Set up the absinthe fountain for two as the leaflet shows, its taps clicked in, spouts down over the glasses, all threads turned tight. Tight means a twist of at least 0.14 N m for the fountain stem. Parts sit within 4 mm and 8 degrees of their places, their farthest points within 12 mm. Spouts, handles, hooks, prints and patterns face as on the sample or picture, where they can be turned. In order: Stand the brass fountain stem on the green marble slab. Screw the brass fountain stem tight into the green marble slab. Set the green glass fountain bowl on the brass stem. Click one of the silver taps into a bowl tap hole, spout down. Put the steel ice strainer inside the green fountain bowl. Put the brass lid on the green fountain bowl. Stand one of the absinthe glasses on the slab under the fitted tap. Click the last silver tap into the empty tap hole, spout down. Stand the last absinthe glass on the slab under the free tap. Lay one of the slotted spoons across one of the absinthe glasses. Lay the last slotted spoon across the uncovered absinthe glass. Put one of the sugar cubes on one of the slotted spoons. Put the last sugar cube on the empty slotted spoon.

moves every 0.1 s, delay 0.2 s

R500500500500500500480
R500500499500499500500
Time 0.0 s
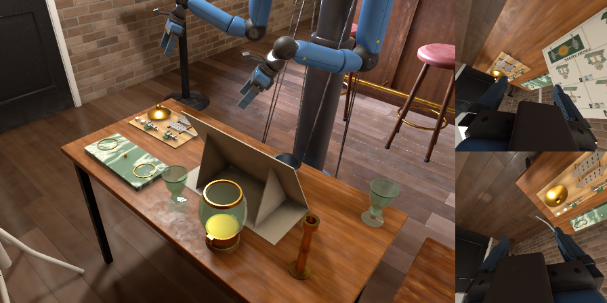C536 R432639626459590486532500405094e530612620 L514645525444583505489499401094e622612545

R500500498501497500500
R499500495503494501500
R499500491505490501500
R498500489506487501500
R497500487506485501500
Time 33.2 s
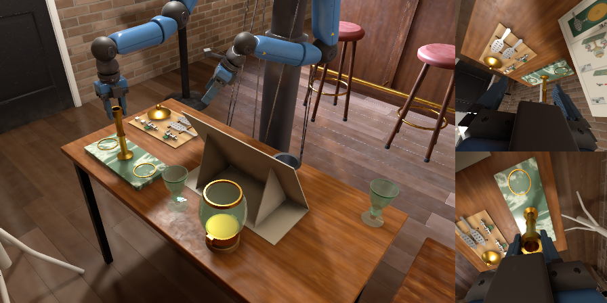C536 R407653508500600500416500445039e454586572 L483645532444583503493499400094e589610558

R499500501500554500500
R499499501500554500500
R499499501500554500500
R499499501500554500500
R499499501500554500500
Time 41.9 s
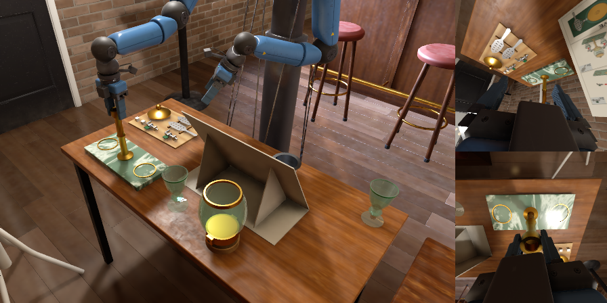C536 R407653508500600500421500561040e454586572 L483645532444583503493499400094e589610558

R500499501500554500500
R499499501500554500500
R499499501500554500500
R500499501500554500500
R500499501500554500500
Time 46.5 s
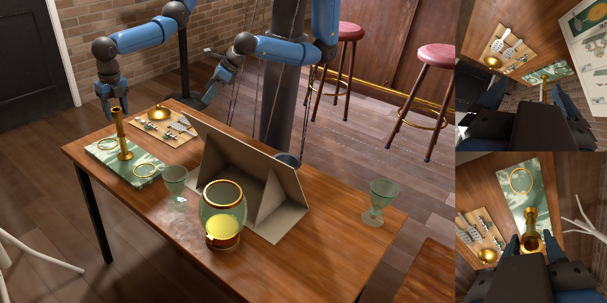C536 R407653508500600500434500425051e454586573 L483645533444583503493499400094e589610558

R500500500500446500500
R500499500500446500500
R500500501500448500500
R500500500500453500500
R500500500500461500500
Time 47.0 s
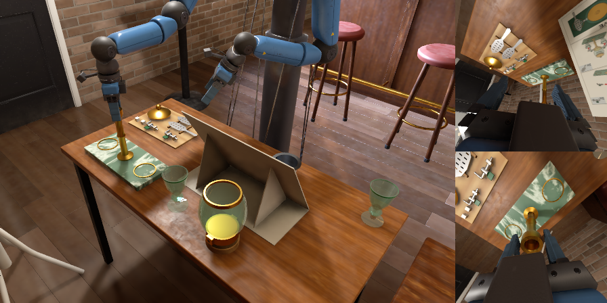C536 R407653508500600500530500405051e454586572 L483645533444583503493499400094e589610558

R500499500500478500500
R500500500500493500500
hold
R501499500500500500479
hold
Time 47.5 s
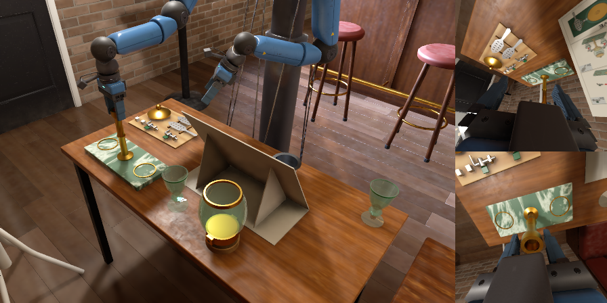C536 R407654508500600500570500428051e454586572 L483645533444583503493499400094e589610558

R500500501
hold
hold
hold
R500500500500503500500
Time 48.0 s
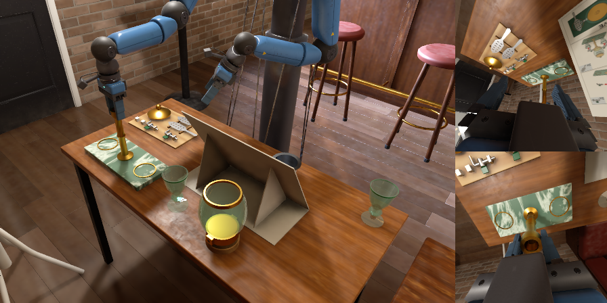C536 R407653508500600500570500428040e454586572 L483645532444583503493499400094e589610558

R500500501500516500500
R500500501500531500500
R499500501500544500500
R499500501500551500500
R499500501500553500500
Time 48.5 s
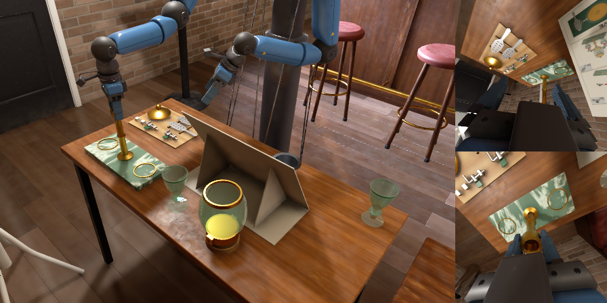C536 R407653508500600500543500410040e454586572 L483645532444583503493499400094e589610558

R499500501500554500500
R499499501500554500500
R499499501500554500500
R499499501500554500500
R500499501500554500500
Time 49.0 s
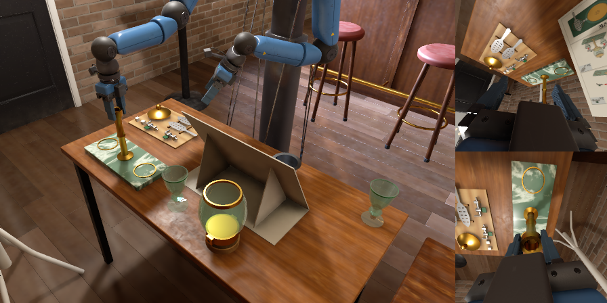C536 R407653508500600500446500416040e454586572 L483645532444583503493499400094e589610558

R499499501500554500500
R499499501500554500500
R499499501500554500500
R499499501500554500500
R500499501500555500500
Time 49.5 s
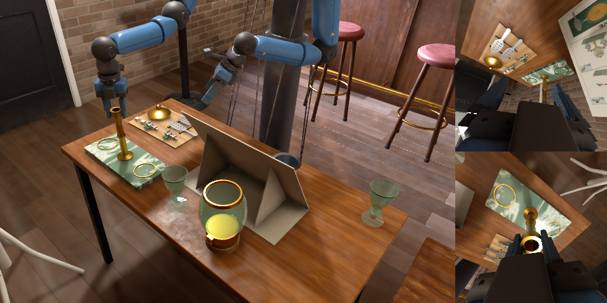C536 R407654508500600500400500503040e454586572 L483645532444583503493499400094e589610558

R500499501500554500500
R500499501500554500500
R500499501500554500500
R500499501500554500500
R500499501500554500500
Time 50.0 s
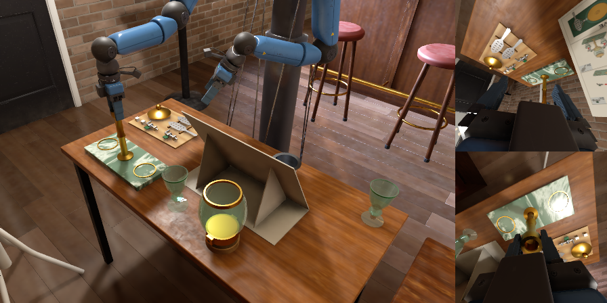C536 R407654508500600500452500587040e454586572 L483645532444583503493499400094e589610558

R500499501500554500500
R500499501500554500500
R500499501500554500500
R500499501500554500500
R500499501500554500500
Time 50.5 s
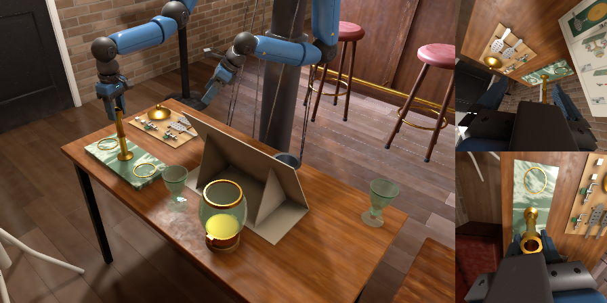C536 R407654508500600500550500587040e454586572 L483645532444583503493499400094e589610558

R500499501500554500500
R500498501500554500500
R500498501500553500500
R500498501500547500500
R500498501500539500500
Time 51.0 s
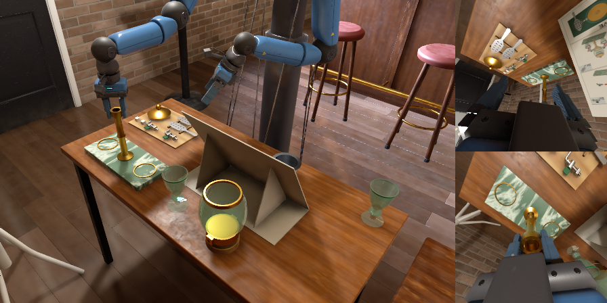C536 R407654508500600500600500502040e454586572 L483645532444583503493499400094e589610558

R500498501500523500500
hold
hold
hold
R499498501500500500511
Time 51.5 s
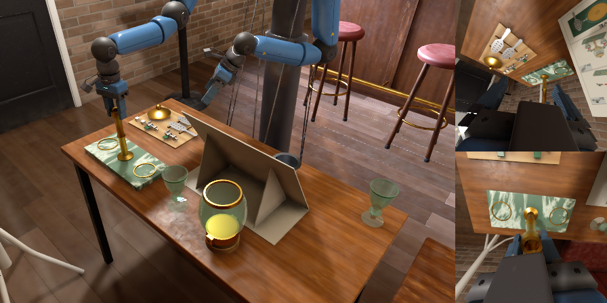C536 R407654508500600500590500456040e454586572 L483645532444583503493499400094e589610558

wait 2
R500498501500499500500
hold
R500500500
R500500499500491500500
R500499499500476500500
R500500500500462500500
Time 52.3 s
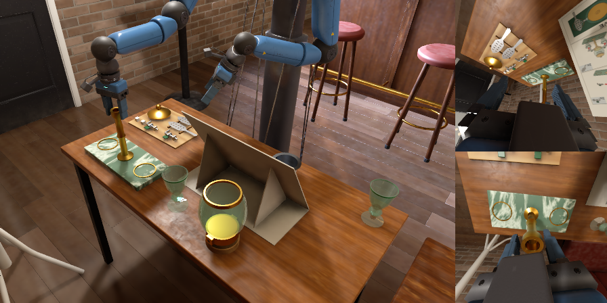C536 R407653508500600500590500457051e454586572 L483645533444583503493499400094e589610558

R500500500500452500500
R500500501500448500500
R500499501500446500500
R500499500500446500500
R500500500500446500500
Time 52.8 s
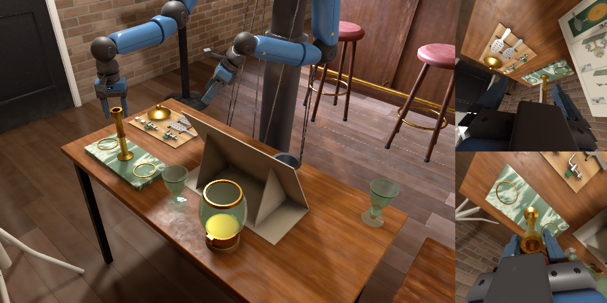C536 R407653508500600500596500528051e454586572 L483645533444583503493499400094e589610558

R501500500500446500500
R501500500500446500500
R500499500500446500500
R500499500500447500500
R500500500500446500500
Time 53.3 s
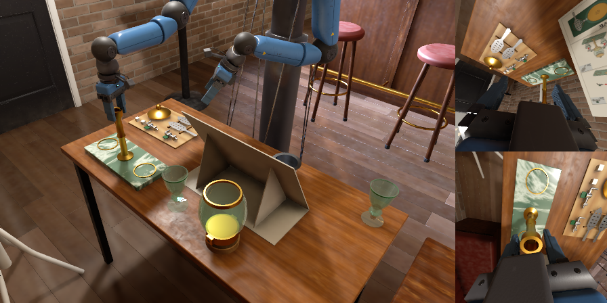C536 R407653508500600500525500597051e454586572 L483645532444583503493499400094e589610558

R500500500500446500500
R500500500501446500500
R500499500501446500500
R500499500500446500500
R500500501500446500500
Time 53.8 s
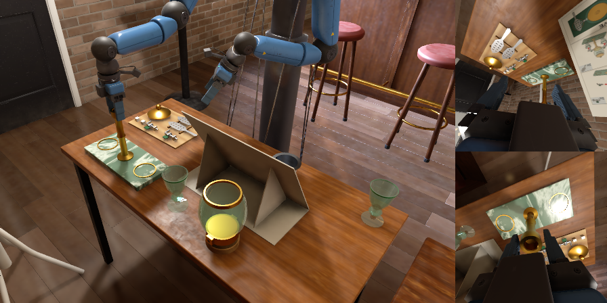C536 R407653508500600500430500572051e454586572 L483645533444583503493499400094e589610558

R500500501500446500500
R500499500500446500500
R500500500500446500500
R500500500500446500500
R500500500500446500500
